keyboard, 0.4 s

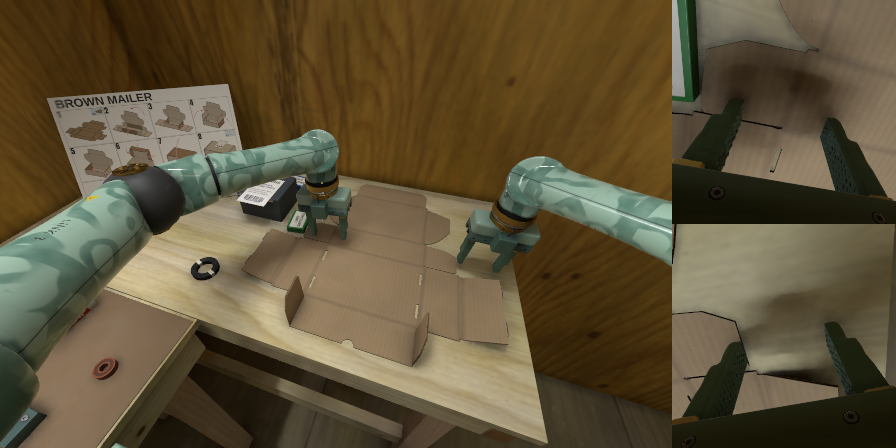R 310 453 375, -6 100 3, 96 7 -27, 64. L -17 453 466, 8 100 -2, 96 -8 -27, 64. Base. Head 16 42. Camera 479, 0 68 74, 100 0 0

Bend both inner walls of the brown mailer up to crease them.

R> a8 r38 s32 e1 L> a48 r39 s15 e1
